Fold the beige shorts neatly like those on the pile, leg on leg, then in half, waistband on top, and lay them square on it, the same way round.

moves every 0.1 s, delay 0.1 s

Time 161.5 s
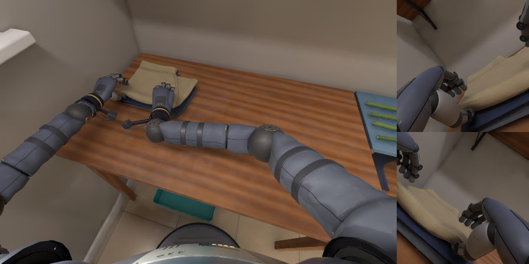C556 R465626378499573569499431573042t515518624i521576625m504575625r488576622l472578609e544595306 L424626391520573565478568430041t515481625i521425626m504425625r487424622l472422609e383598268

R496496490m500504500 L498496491t500503500i500498500m500498500r500498500l500498500
R496496489t500495500i500505500m500505500r500505500l500505500e499498501 L497496489t501506500i500494500m500494500r500494500l500495500
R496495487 L497496487t501503500i500498500m500497500r500497500l500498500
R496495486t500495500i500505500m500505500r500505500l500503500 L496495486t500506500i500494500m500494500r500494500l501496500
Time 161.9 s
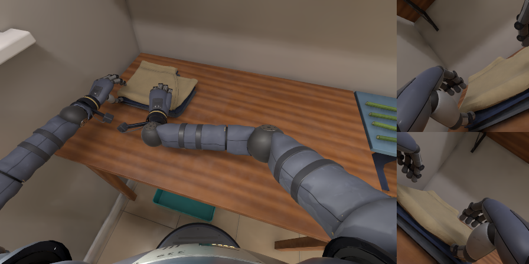C556 R464624373499573569499431573053t515513624i521581625m504581625r488581622l472583609e544595306 L422624386520573565478568430052t515486625i521420626m504420626r487419622l472417609e381598263

R495495486t500496500l500503500 L496494486l501496500
R497496492 L498496491l500496500
R499498497 L499499497
hold
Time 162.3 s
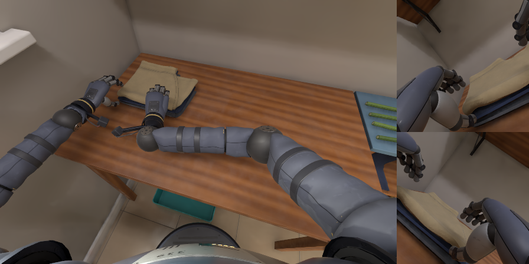C556 R462622369499573569499431573059t515510624i521584625m504584625r488584622l472586609e543595306 L421623382520573565478568430059t515490625i521416626m504416625r487415622l473413609e379597260

hold
hold
hold
R505497495500499500500t500492500i500508500m500507500r500508500l500507498 L500498497499500500500t500508500i500492500m500492500r500492500l501496499
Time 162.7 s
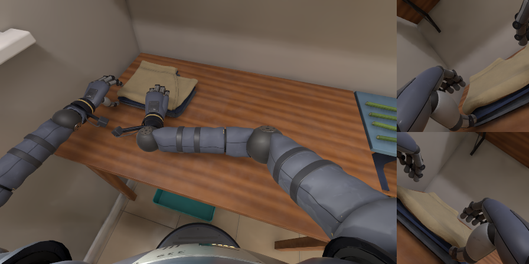C556 R462622369499573569499431573060t515510624i521584625m504585625r488584622l472587609e543595305 L421623382520573565478568430059t515490625i521416626m504416625r487415622l472413609e379597259

R510494490500498500500 L499497494t500513500i500487500m500487500r500487500l501492497
R513492488500498500500m500506500 L499496493498500501500
R513492488499498500500 L500496493l500495498
R514494489499497500500e519497503 L500496494498500501500
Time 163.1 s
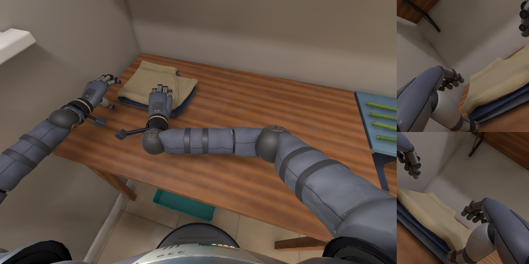C556 R466620365497573568497432573074t515502624i521592625m504591625r488592622l472593607e548596306 L421621380520575563477566429084t515503625i521404626m504404626r487403622l473406607e378596258

R515494490 L499497494497500501500
R516495491500498500500 L500495493
R517497492500497500500 L500495493498500500500
R519498493500497500500 L499495493498500500500
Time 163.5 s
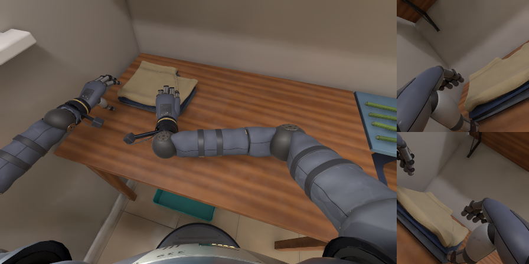C556 R474618360494573568494432573075t515502624i521592625m504592625r488592622l472593607e560595306 L420620376519577561477564426085t515504625i521403626m504403625r487403622l473404606e375593256

R520498494500497500500t500498500i500502500m500502500r500502500l500502500 L500496493498500501500
R521499496500497500500e527495500 L500496493498500501500
R523500496500496500500t500497500i500503500m500503500r500503500l500502499e529493500 L500496493498500501500
R526500496500495500500 L500495493498500500500
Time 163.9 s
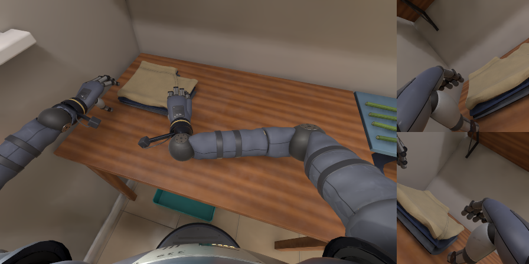C556 R483617357490573567490432573079t515499624i521594625m504594625r487594622l472595607e572594306 L420618373518579558476561424085t515504625i521403626m504403625r487403622l473404606e374591254

R527500497500495500500t500497500i500503500m500503500r500503500l500502499 L500495493497500500500t500501500i500499500m500499500r500499500l500499500
R528500497500495500500l500501500 L500495492497500501500
R529500497500495500500t500497500i500503500m500503500r500503500e536489492 L500495492497500501500t500501500i500499500m500498500r500498500l499497499
R530500498500495500500l500502499 L501495493496499501500i500499500
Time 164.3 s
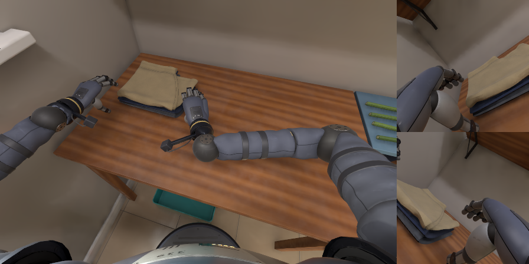C556 R495617356485573566484432571086t515496624i521597625m504597625r487597622l472597606e587590302 L420616370517582555476558422087t514505625i521402626m504402625r487402622l473403606e371587252

R530500498500496500500t500498500i500503500m500503500r500503500l500503499 L501495493496499501500t501502500i500498500m500498500r500498500l500497499
R530500498499496500500 L502494492496500501500
R529500499500495500500t500498500i500502500m500503500r500503500l500503498e533485486 L502494492496500501500t500502500i500498500m500498500r500498500l500498499
R528500500500495500500l500502499 L503495492496500501500t500501500
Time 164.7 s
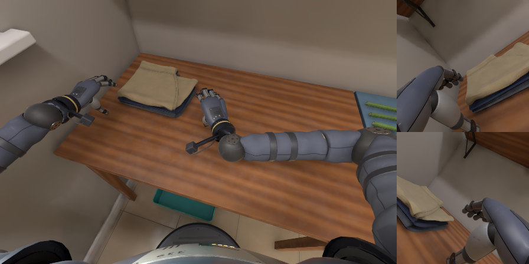C556 R507617355481573565480432571090t515494624i521600625m504599625r487600622l472599605e599587298 L420614367516585550476553419091t515506624i521400626m504400626r487400622l473401605e370585252

R526500500499495500500t501498500i500502500m500502500r500502500l500502499 L502495492496499502500t500502500i500499500m500498500r500498500
R526500501500495500500 L503494492496499502500i500499500
R527500503500495500500t500498500i500502500m500502500r500502500l500501499 L504494492496500501500t500502500i500498500m500498500r500498500l500498499
R527501505499495500500 L504494492496500501500
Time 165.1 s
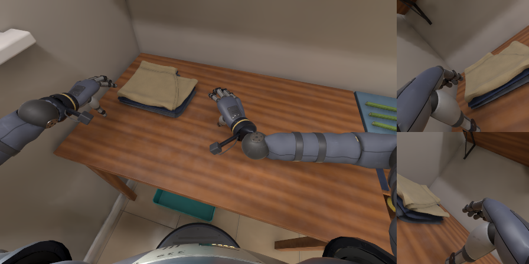C556 R520617355476574563474432569096t515492624i521603625m504602625r487602622l472601604e615580288 L422611362513589545475547415096t515509624i521397625m504398626r487398622l472399604e368581251

R527501506500495500500t500498500i500501500m500502500r500502500l500502499e521484483 L504494492496499501500t500502500i500499500m500498500r500498500
R527501507500495500500l500500501 L504494492496499501500
R526501509499496500500t500498500i500501500m500502500r500502500l500501500 L504493492496500501500t500502500i500497499m500498500r500498500l500499499
R526501510499496500500l500501500 L504493491496500501500
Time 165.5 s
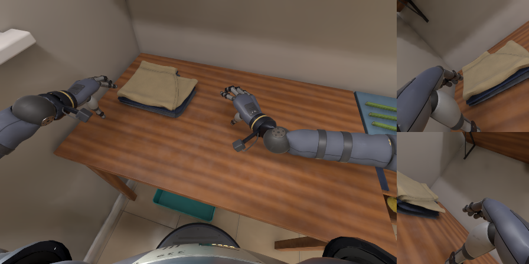C556 R532618358471574561469433567096t515489624i521604625m504604625r487605622l472602604e623574280 L423609359511591539475541412096t515510623i521396625m504396626r487395622l472397603e367578251

R526501510500495500500t500498499i500502499m500503500r500502500l500503498 L505494491496500501500t500502499i500498499m500497499r501498500l500498499
R527502510500495500500t500499500 L505494492496499501500t500501500m500498500
R525501510500496500500 L505494492496499501500
R515501507500497500500 L502496495
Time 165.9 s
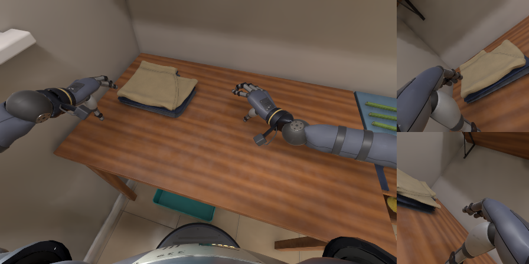C556 R542618362467574558464433565096t515488623i521602625m504606625r487607622l472604602e627572275 L425606355509593535476536410096t515512623i521395624m504394625r488393622l472396603e367577252

Rl500499501
R500500500
Rl499500500 L500500500
Rl500501500
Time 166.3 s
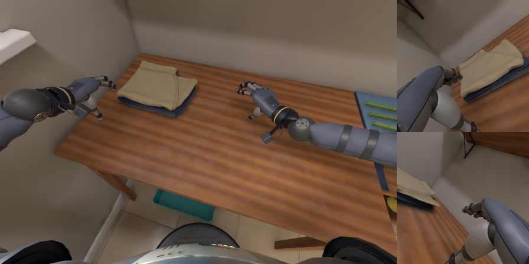C556 R544619363466574558463433564096t515488623i521602625m504607625r487607622l472604603e628572272 L425606354509594533475535409096t515512623i521394624m504394626r488393622l472396602e367576252

hold
hold
R500500500
L501500500
L501500500
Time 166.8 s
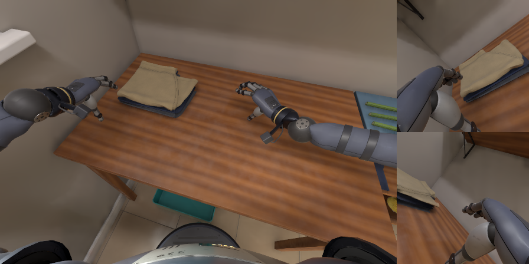C556 R544619363466574558463433564096t515488623i521602625m504607625r487607622l472605602e628572272 L425606354509594533475535409096t515512623i521394624m504394626r488393622l472396602e366576252

hold
hold
hold
hold
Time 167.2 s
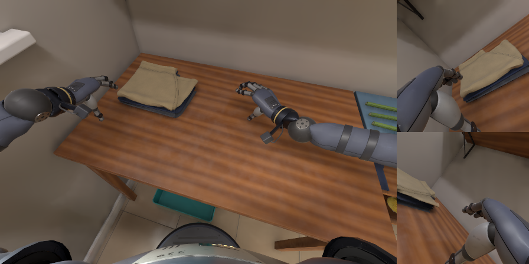C556 R544619363466574558463433564096t515488623i521602625m504607625r487607622l472605602e628572272 L426606354509594533475535409096t515512623i521394624m504394626r488393622l472396602e367576252

hold
hold
hold
hold
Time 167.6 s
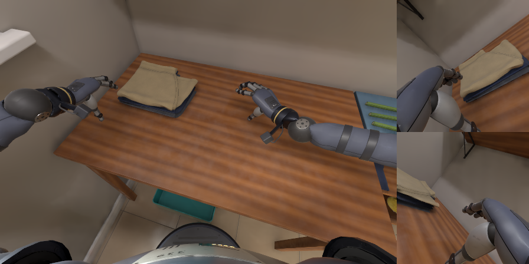C556 R544619363466574558463433564096t515488623i521602625m504607625r487607622l472605602e628572272 L426606354509594533475535409096t515512623i521394624m504394626r488393622l472396602e367576252

hold
hold
hold
hold
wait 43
done
